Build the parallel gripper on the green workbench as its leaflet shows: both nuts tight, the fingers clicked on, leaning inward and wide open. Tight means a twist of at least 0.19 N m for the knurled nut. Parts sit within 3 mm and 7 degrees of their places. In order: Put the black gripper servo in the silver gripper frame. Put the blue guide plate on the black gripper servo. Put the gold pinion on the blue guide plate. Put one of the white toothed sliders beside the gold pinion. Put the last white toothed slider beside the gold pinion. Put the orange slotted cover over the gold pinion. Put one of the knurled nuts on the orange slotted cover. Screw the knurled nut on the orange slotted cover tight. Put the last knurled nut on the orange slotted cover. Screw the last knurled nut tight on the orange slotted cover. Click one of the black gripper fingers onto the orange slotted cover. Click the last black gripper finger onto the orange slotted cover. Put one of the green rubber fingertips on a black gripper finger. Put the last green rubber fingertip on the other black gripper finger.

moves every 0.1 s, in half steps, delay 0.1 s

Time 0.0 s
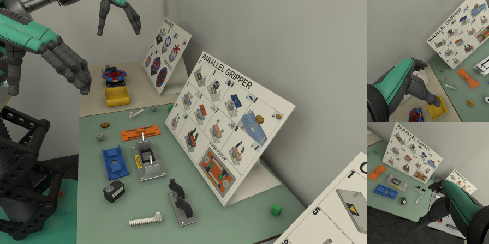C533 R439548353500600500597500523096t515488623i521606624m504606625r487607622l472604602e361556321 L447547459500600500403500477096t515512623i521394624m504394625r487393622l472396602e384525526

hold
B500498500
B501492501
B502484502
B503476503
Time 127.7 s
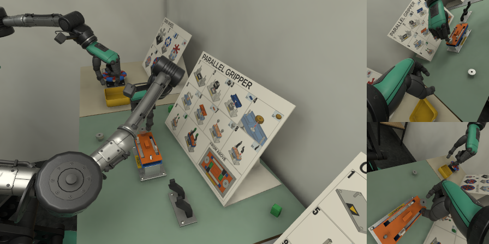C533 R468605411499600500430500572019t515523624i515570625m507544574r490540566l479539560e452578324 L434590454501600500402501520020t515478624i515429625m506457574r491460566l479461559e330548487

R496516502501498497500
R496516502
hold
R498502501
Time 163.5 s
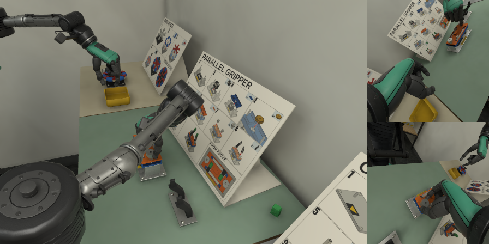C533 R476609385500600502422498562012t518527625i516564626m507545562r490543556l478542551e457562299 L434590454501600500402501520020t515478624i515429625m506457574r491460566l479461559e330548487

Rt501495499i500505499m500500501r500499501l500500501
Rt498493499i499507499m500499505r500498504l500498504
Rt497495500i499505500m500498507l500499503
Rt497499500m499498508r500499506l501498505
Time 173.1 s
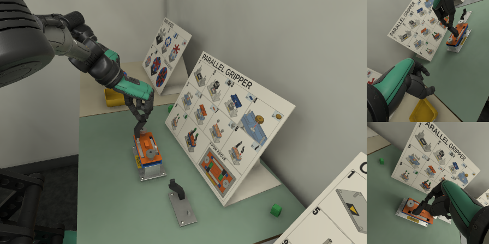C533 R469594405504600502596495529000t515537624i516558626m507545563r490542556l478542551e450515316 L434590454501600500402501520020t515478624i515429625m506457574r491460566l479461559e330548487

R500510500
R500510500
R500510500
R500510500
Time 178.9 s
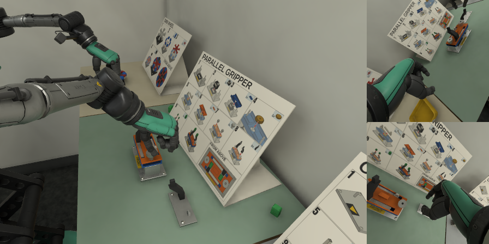C533 R487599370504600501594495533014t515526624i515568626m507543574r490540566l478539559e447523283 L434590454501600500402501520020t515478624i515429625m506457574r491460566l479461559e330548487

R526526447
R516522468
R506520486e499520489
hold
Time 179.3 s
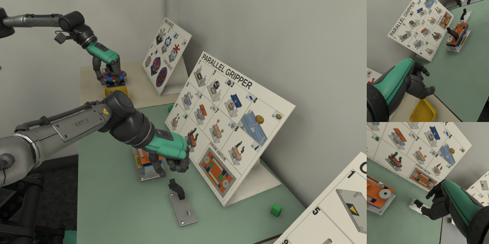C533 R492604361504600501594496534014t515526624i515568626m507543574r490540566l478539559e445531272 L434590454501600500402501520020t515478624i515429625m506457574r491460566l479461559e330549487

hold
hold
hold
hold
R501510502
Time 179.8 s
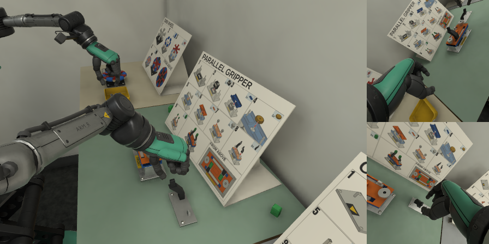C533 R492605360504600501594496534014t515526624i515568626m507543574r490540566l478539559e445533271 L434590454501600500402501520020t515478624i515429625m506457574r491460566l479461559e330548487

R503520501
R504528500497500499500
R503528501
R500524500500500500500
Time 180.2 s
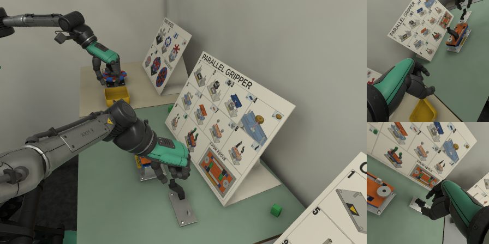C533 R493610361504600500594496534014t515526624i515568626m507543574r490540566l478539559e446534272 L434590454501600500402501520020t515478624i515429625m506457574r491460566l479461559e330548487

R500514500
R500506500
hold
hold
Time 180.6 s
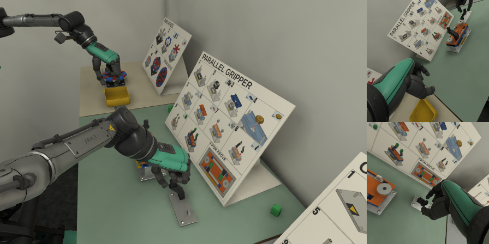C533 R493613361504600500594496534014t515526624i515568626m507543574r490540566l478539559e447536273 L434590454501600500402501520020t515478624i515429625m506457574r491460566l479461559e330548487

Rt500502500i500496500
Rt500505500i500494500
Ri500493500
Rt500504500i501493500
Rt500504500i501493500
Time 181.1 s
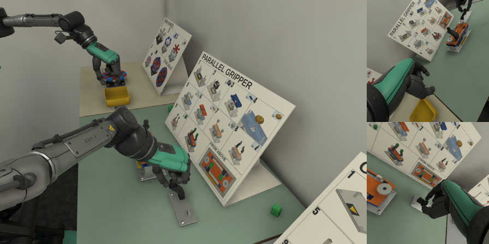C533 R493613361504600500594496534006t515531624i515561626m507543575r490540566l478539559e447536273 L434590454501600500402501520020t515478624i515429625m506457574r491460566l479461559e330548487

Rt500504500i501493500
Rt500504500i501493499
Rt500505498i501493497m500500499
Rt502516494i503484493m500500497r500500497l501501498
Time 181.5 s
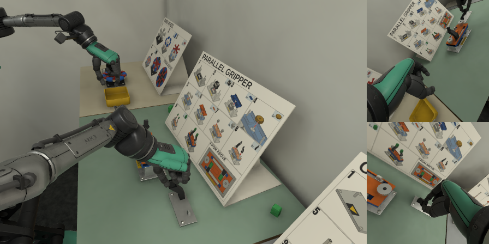C533 R493612361504600500594496534002t515532625i516556626m507543575r490540566l478539559e447536273 L434590454501600500402501520020t515478624i515429625m506457574r491460566l479461559e330548487

Rt503526489i505476488
R499496498t503527489i505475488m500500497r500500497l501501497
R499482498i505474487m500500497r500500497
R497462504m500500497l501500498
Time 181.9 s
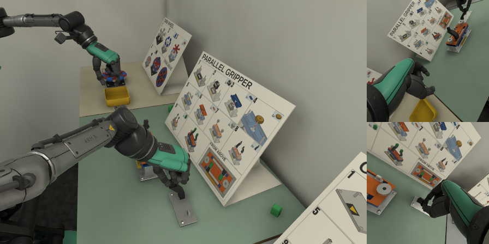C533 R493612361504600500594496534000t515534624i516555625m507543571r490540563l479540557e447536273 L434590454501600500402501520020t515478624i515429625m506457574r491460566l479461559e330548487

R492438515m500500497r500500497l500500498e494472501
R483420528499500503500m500500497l500500498e497462512
R467422556m500500497r500501497l500500498e508454539
R456436579499500503500
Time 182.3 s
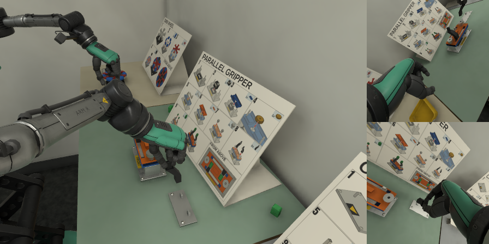C533 R490598365503600500594497534000t515534624i516555625m507544567r490540560l479540554e446531274 L434590454501600500402501520020t515478624i515429625m506457574r491460566l479461559e330549487

R450458589498500505500m500500497r500501497l500501498
R450476589
R457492577499500503500e518480574
R466502559m500501498r500501499l500501499e512486561
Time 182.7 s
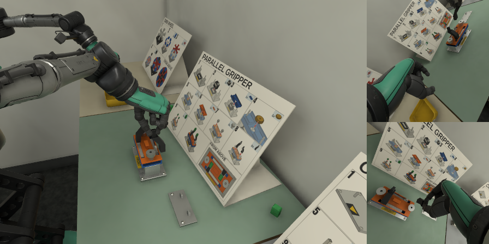C533 R480590382501600499594499534000t515534624i516555625m507544564r490541557l478541552e450523289 L434590454501600500402501520020t515478624i515429625m506457574r491460566l479461559e330549487

R478508537e509496540
R487514520e506502522
R496510506e502500508
R500504500
